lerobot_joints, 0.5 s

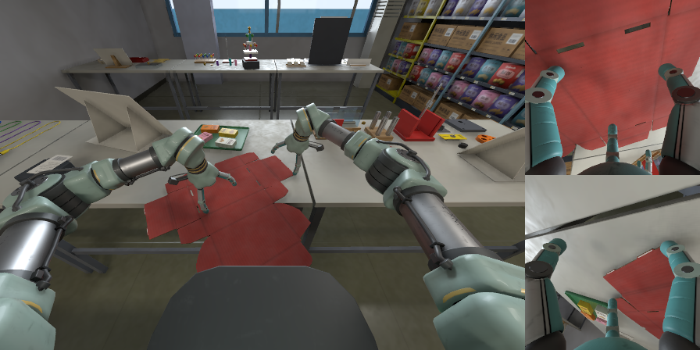R joints 82 17 -77 57 -137 86 59, 729 -120 47, 39 11 -91, -67 72 -20, 141, tips 0 -78 147, 67 43 146, -67 39 147. L joints 76 40 -75 108 -147 109 77, 541 181 36, 27 -5 -96, 66 74 14, 142, tips 0 78 147, 67 -44 146, -68 -39 146. Torso joints 247. Base. Head 0 42. Camera 109 1 509, 73 0 -68, 0 -100 0
{"right_j1.pos": 82.0, "right_j2.pos": 17.0, "right_j3.pos": -76.7, "right_j4.pos": 56.6, "right_j5.pos": -137.0, "right_j6.pos": 85.9, "right_j7.pos": 59.1, "right_grip.pos": 99, "right_thumb_x.pos": 0.0, "right_thumb_y.pos": -78.4, "right_thumb_z.pos": 146.8, "right_index_x.pos": 67.2, "right_index_y.pos": 42.9, "right_index_z.pos": 146.0, "right_middle_x.pos": -67.0, "right_middle_y.pos": 38.8, "right_middle_z.pos": 147.0, "left_j1.pos": 75.8, "left_j2.pos": 40.2, "left_j3.pos": -74.6, "left_j4.pos": 107.5, "left_j5.pos": -146.5, "left_j6.pos": 108.6, "left_j7.pos": 76.8, "left_grip.pos": 100, "left_thumb_x.pos": 0.0, "left_thumb_y.pos": 78.3, "left_thumb_z.pos": 146.8, "left_index_x.pos": 67.0, "left_index_y.pos": -43.7, "left_index_z.pos": 146.2, "left_middle_x.pos": -67.7, "left_middle_y.pos": -38.9, "left_middle_z.pos": 146.4, "t1.pos": 247.2, "forward.pos": 0.0, "left.pos": 0.0, "turn_left.pos": 0.0, "pan.pos": 0.0, "tilt.pos": 42.5}

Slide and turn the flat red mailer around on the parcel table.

{"right_j1.pos": 79.3, "right_j2.pos": 16.8, "right_j3.pos": -71.2, "right_j4.pos": 50.1, "right_j5.pos": -139.4, "right_j6.pos": 70.1, "right_j7.pos": 60.8, "right_grip.pos": 98, "right_thumb_x.pos": 0.0, "right_thumb_y.pos": -78.3, "right_thumb_z.pos": 146.8, "right_index_x.pos": 68.3, "right_index_y.pos": 37.2, "right_index_z.pos": 146.9, "right_middle_x.pos": -67.2, "right_middle_y.pos": 39.1, "right_middle_z.pos": 146.9, "left_j1.pos": 76.3, "left_j2.pos": 34.3, "left_j3.pos": -77.0, "left_j4.pos": 114.1, "left_j5.pos": -146.4, "left_j6.pos": 113.5, "left_j7.pos": 80.9, "left_grip.pos": 99, "left_thumb_x.pos": 0.0, "left_thumb_y.pos": 77.9, "left_thumb_z.pos": 146.4, "left_index_x.pos": 67.5, "left_index_y.pos": -39.3, "left_index_z.pos": 146.1, "left_middle_x.pos": -67.1, "left_middle_y.pos": -39.2, "left_middle_z.pos": 146.2, "t1.pos": 247.1, "forward.pos": 0.0, "left.pos": 0.0, "turn_left.pos": 0.0, "pan.pos": 0.0, "tilt.pos": 42.5}
